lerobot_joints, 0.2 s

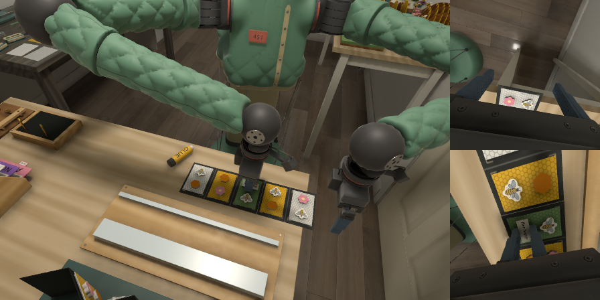R joints 108 36 -112 114 -81 73 1, 688 -79 20, 0 0 -100, 96 -29 0, 19. L joints 94 40 -93 105 92 -88 -41, 766 122 42, 0 0 -100, 96 -27 0, 110. Torso joints 542. Camera 1097 -152 585, -68 0 -73, -2 100 3
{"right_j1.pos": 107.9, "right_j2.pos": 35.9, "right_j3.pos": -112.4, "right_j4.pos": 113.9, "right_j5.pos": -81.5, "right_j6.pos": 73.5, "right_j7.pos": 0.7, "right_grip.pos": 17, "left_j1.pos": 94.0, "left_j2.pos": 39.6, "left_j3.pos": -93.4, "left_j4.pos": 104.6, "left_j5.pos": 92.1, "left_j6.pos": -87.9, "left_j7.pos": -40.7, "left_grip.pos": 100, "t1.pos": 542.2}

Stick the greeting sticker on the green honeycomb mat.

{"right_j1.pos": 108.2, "right_j2.pos": 36.1, "right_j3.pos": -112.1, "right_j4.pos": 114.1, "right_j5.pos": -81.2, "right_j6.pos": 73.9, "right_j7.pos": 0.7, "right_grip.pos": 8, "left_j1.pos": 94.1, "left_j2.pos": 39.6, "left_j3.pos": -93.4, "left_j4.pos": 104.8, "left_j5.pos": 92.2, "left_j6.pos": -88.0, "left_j7.pos": -40.6, "left_grip.pos": 100, "t1.pos": 541.9}
